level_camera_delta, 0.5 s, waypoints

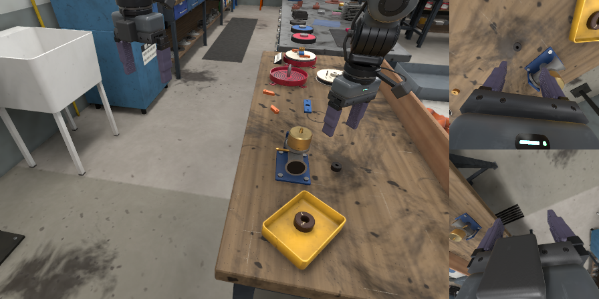R -175 234 570, 0 100 0, -90 0 43, 94. L 287 342 518, 0 100 0, -90 0 -43, 68. Base. Camera 483, 1 63 78, 100 -1 0

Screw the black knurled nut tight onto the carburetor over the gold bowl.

R500500500500500500500 L522540499500396500500 B500500500
